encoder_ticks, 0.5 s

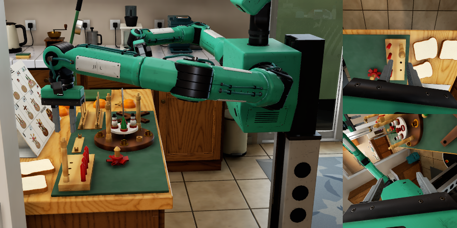R joints 123 77 -118 113 -19 68 -156, 454 -253 238, -16 90 -41, -15 -44 -89, 80. L joints 109 42 -102 69 103 -95 105, 709 362 192, 0 -1 -100, 98 -17 0, 34. Torso joints 647. Base. Camera 529 1628 632, -9 -95 -30, -100 10 1
3443,2920,707,3338,1833,2818,278,80,3283,2529,889,2828,3218,963,3248,34,647,0,0,2048

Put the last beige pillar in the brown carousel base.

3443,2920,707,3337,1833,2819,278,80,3279,2532,888,2801,3210,963,3219,34,647,0,0,2048
